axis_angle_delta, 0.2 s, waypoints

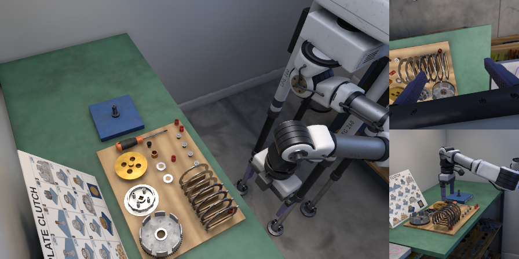R 603 206 249, 0 0 -100, 0 100 0, 110. Base. Camera 984 372 933, -39 -49 -78, -83 55 7

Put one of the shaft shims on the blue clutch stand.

position: 0.0 -0.1 0.0
base: 1.5 2.2 -2.8
